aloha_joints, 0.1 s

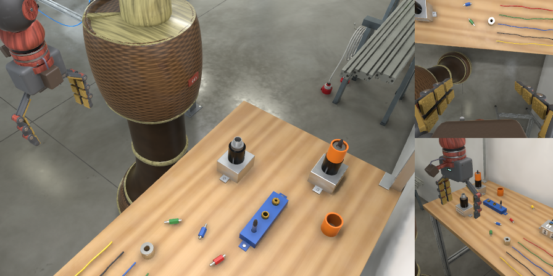R joints 74 8 29 101 0 42 -74, 169 -490 320, 0 0 -100, 0 -100 0, 132. Torso joints 410. Base. Camera 738 -794 883, -35 57 -74, 85 52 0
[1.296, 0.138, 0.502, 1.765, -0.001, 0.736, -1.296, 1.00, 0.410, 0.000, 0.000, 0.000]

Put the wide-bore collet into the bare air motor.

[1.281, 0.134, 0.505, 1.770, 0.001, 0.725, -1.282, 0.70, 0.410, 0.000, 0.000, 0.000]
